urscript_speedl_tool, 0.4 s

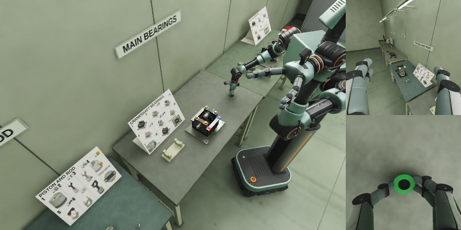R 437 1290 1295, 0 100 0, 19 0 98, 37, tips 0 -27 145, 12 27 146, -12 27 146. L 257 437 456, -90 17 -39, -39 6 92, 126, tips 0 75 145, 12 -74 147, -12 -74 147. Base. Camera 1315, -5 77 64, 100 7 0

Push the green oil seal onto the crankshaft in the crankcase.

speedl(in_tool([0.052, -0.108, -0.054, 0.03, 0.51, -0.42]), a=5) # right
rq_move(211) # right
set_thumb([0.000, 0.000, 0.000]) # right
set_index([0.000, 0.000, 0.000]) # right
set_middle([0.000, 0.000, 0.000]) # right
speedl(in_tool([0.000, 0.001, 0.000, 0.00, 0.00, 0.00]), a=5) # left
rq_move(0) # left
set_thumb([0.000, 0.000, 0.000]) # left
set_index([0.000, 0.000, 0.000]) # left
set_middle([0.000, 0.000, 0.000]) # left
set_base([0.000, 0.000, 0.000])
